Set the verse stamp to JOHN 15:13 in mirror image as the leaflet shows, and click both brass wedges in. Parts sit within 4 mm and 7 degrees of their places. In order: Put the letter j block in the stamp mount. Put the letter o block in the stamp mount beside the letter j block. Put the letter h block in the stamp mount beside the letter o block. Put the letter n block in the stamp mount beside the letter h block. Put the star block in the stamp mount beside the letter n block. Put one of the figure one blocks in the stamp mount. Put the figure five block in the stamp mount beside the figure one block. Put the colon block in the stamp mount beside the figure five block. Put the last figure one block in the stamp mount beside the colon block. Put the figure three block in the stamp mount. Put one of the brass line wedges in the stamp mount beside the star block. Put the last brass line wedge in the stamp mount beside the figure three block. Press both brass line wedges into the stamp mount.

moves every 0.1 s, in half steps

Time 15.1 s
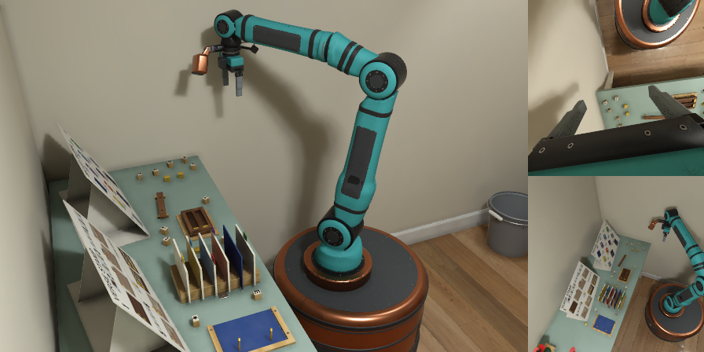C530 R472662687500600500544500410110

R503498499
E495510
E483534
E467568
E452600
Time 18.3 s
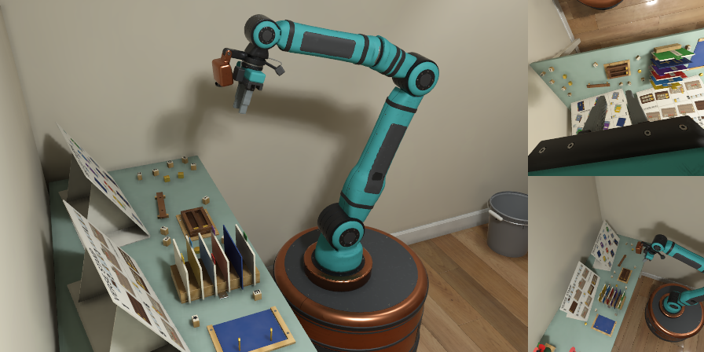C530 R482645598470595488540501408034

R514468362492500514500
R515468360492500514500
R516468357491500516500
R517466350491500516500
R518464342490502518500
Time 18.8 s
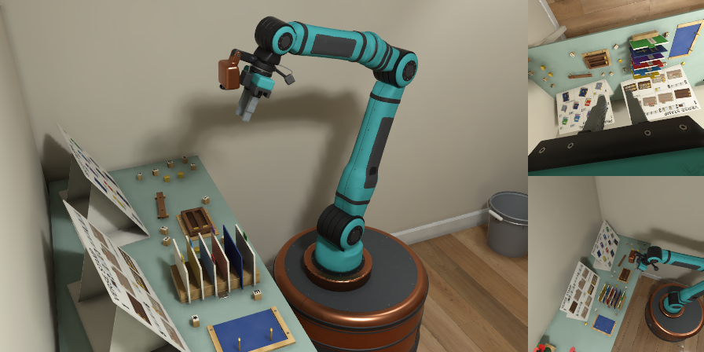C530 R485639570460590484539501408034

R518464336490502518500
R520462330490502518500
R519462328490500518500
R519464326491500518500
R519464326490500520500
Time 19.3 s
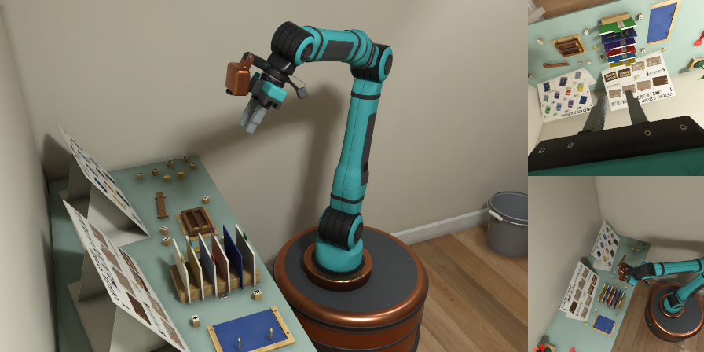C530 R488632537449584480538501408034

R519464326490500520500
R520466329491502518500
R520468333491502516500
R516474358493500512500
R514482389494500510500
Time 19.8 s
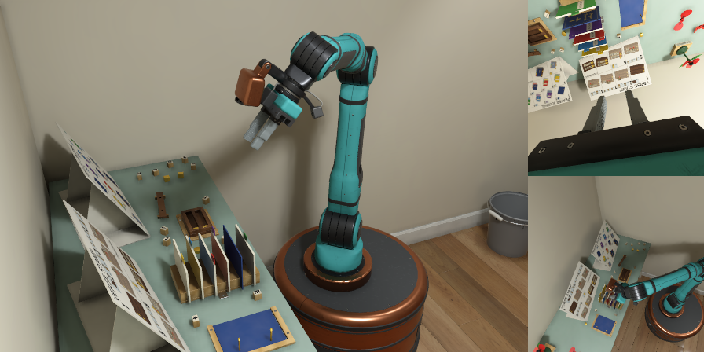C530 R492626504440576477537501407034

R509488428
R506492457
R502494477
hold
hold
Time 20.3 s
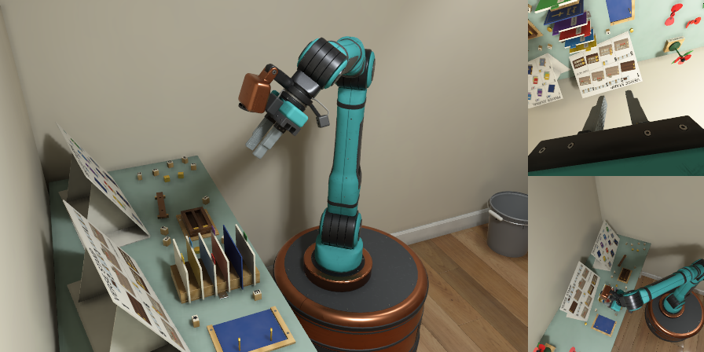C530 R493625493438574476537500407034

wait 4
R502496505
R502494507
hold
hold
hold
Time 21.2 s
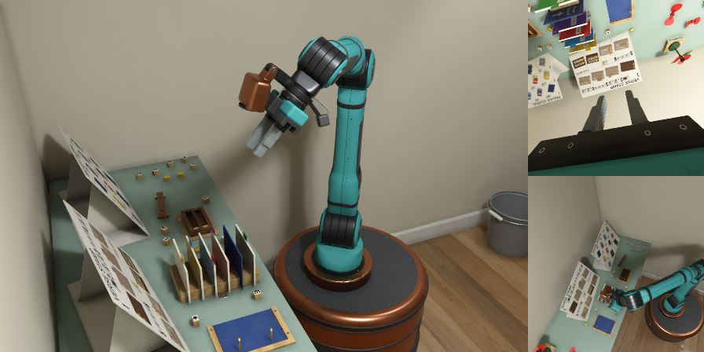C530 R493624493438574475537500407034

R487500516501492498500
R472502534501482496500
R446508560503466493500
R430512581506452492500
R418518589507440490500
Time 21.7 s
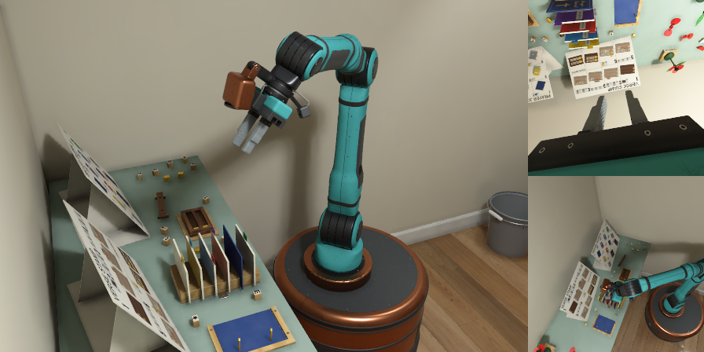C530 R484626502446578466554501416034

R416522592509434489500
R416526592510432490500
R415530593512430489500
R414534595513428490500
R409540598515424493500
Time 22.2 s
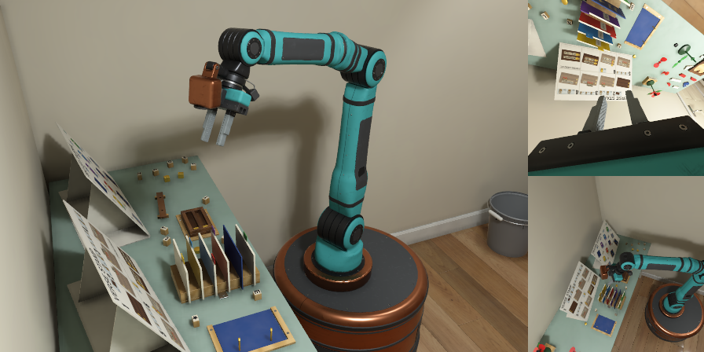C530 R467633520473584453587500451034

R401552604517418494500
R395564611520414495500
R391580615522410496500
R395594611522408499500
R403608605522406502500
